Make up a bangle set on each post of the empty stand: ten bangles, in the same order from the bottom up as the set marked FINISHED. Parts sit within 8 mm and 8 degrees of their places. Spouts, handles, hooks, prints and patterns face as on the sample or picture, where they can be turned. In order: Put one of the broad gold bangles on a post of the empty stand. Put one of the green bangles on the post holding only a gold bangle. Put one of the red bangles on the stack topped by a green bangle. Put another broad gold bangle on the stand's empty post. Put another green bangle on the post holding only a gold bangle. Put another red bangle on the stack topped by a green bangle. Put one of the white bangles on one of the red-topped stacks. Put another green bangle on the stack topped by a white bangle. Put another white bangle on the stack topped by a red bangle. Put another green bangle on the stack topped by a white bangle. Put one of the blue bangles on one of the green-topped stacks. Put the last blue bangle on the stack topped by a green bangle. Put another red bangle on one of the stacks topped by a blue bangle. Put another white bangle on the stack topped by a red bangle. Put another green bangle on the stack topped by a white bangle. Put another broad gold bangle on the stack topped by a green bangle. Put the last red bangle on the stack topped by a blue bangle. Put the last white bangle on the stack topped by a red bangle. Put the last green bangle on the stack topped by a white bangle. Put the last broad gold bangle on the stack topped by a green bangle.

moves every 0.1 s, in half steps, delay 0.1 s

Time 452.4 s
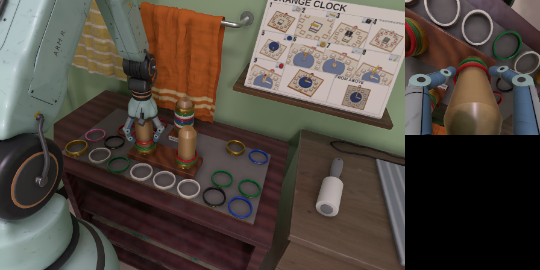C538 R462639425500600500407500537068t500458646i537521646m463521646e451502379

R500502500t500497500i503501500m497501500
Rt500495500i504502500m496502500
Rt500493500i506504500m494504500
Rt500495500i504503500
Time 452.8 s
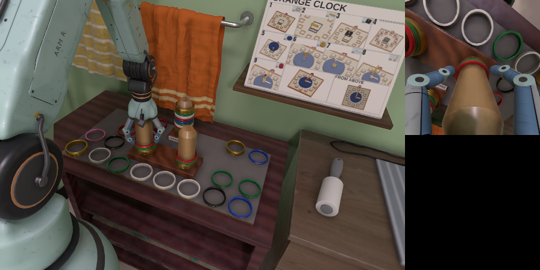C538 R462639425500600500407500537076t500453646i540522646m460523647e451503380

Rm497502500
R500496500
R500480500
R499460498500498500500
